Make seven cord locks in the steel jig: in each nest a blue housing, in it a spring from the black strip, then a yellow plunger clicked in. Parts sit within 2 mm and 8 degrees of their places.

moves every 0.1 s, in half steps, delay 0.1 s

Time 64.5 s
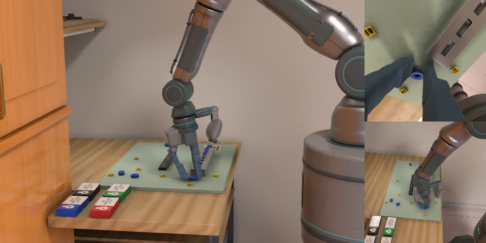C513 R505634669519598501597481518022e536487650

R502474499
R502478499
R502486499
hold
hold
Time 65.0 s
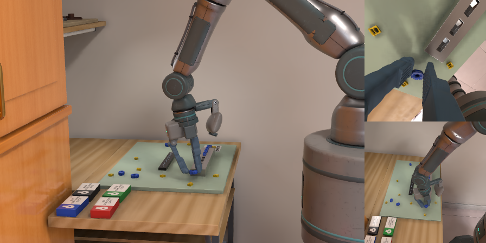C513 R505630668519598501597481518022e538485649

hold
R503490503498518501500
R505480507494538502500
R504474511490556502500
R504474516487570500500
R504478518485578499500
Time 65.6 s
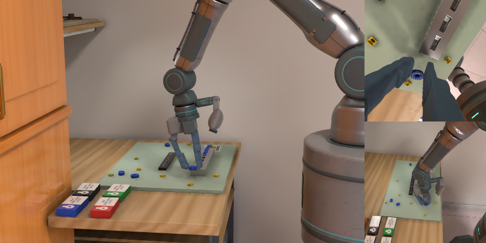C513 R506626670517598490598482488022e542483654

R506480517482582498500
R504482516480582497500
R504484516475582496500
R504486516472580493500
R502484516470580494500
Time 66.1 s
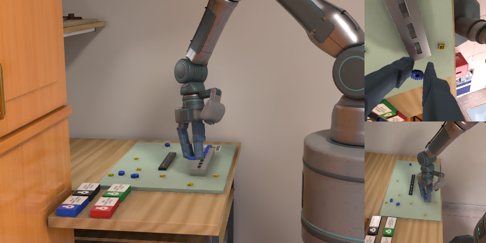C513 R506622675505594467569473433022e548484663

R500486517469578492500
R502488516467578491500
R502488516463576492500
R502488516461576493500
R502490518459574491500
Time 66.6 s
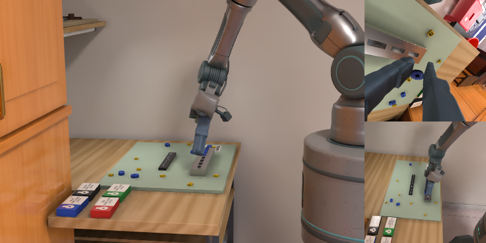C513 R506619680476579444501442418022e557488679

R500490519456572490500
R499490520454570491500
R500492519452570492500
R501492521449568493500
R502492523447566494500
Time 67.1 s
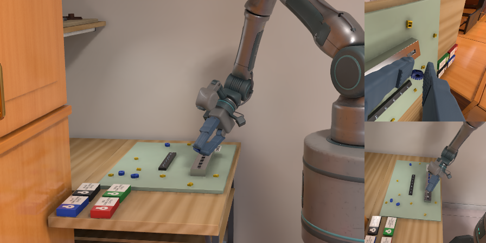C513 R506617686443558442453419466022e566495690

R500494523447566494500
R502496523445566494500
R502496525446564496500
R504498528444562497500
R502498529442562499500
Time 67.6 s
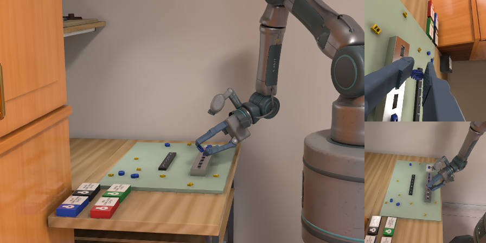C513 R506616692417537459448421533022e571500697

R504500528441562502500
R505504532441562502500
R508508533441562502500
R507512536443562506500
R509516537447562506500
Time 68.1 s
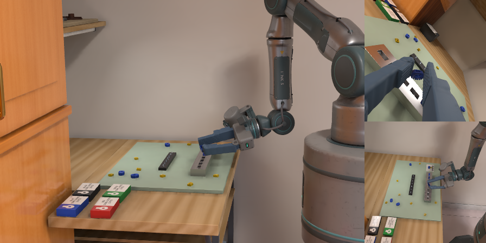C513 R508618702403523499490462592022e571509702

R508518533456554507500
R507518525467544508500
R506518517477530506500
R504514511486518503500
R502506506494508502500
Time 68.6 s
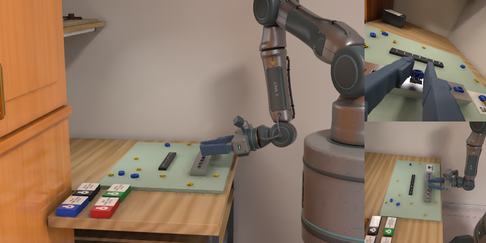C513 R509623710407522529528494596022e565515702

hold
R501498496
hold
hold
hold
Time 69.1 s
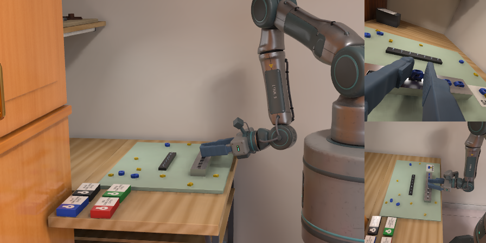C513 R509624711408522532532496595022e564516702

R499496498
R499496496
hold
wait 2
R501502497
R501506497501502497500
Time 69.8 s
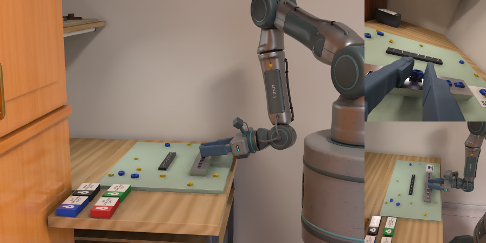C513 R509624710408522532532496595022e563516701

hold
R499500498
R499500498
hold
hold
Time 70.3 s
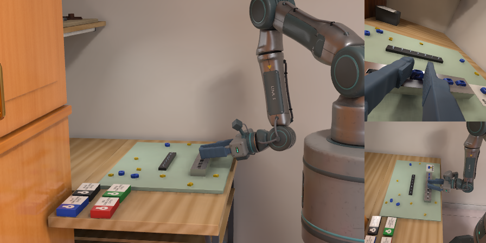C513 R509625710408523533533496594022e562517701

R499496498501500502500
R499498498501500504500
R501498497502500506500
R502500499500500506500
R502498499501500508500
R504498499502500510500
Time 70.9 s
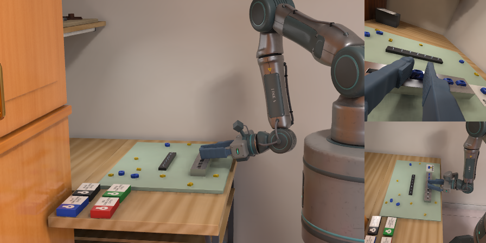C513 R509626710407519533533497594022e563520703

R503498497502500510500
hold
hold
hold
R499498498502500499510
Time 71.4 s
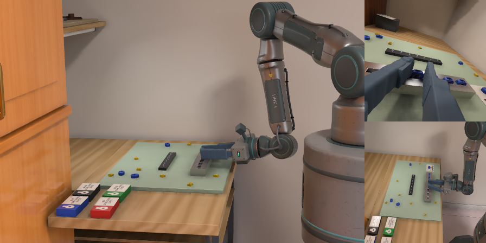C513 R509626710407514533533498594022e563524704

hold
R499498498500500500504
hold
hold
hold
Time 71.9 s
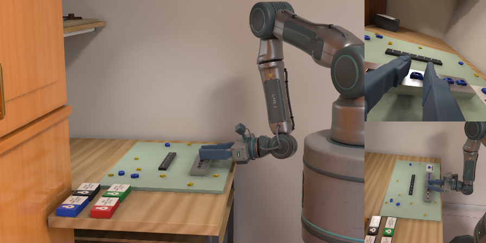C513 R509626710407514533533498594027e563523704

hold
R502494499
R502490499
R502486499
R501482497
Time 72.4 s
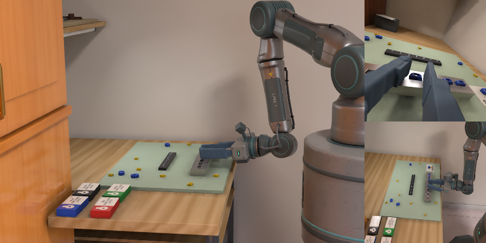C513 R509624711407514533533498594027e563522704

hold
hold
hold
hold
R499496475496496495484
R496498453493492492500
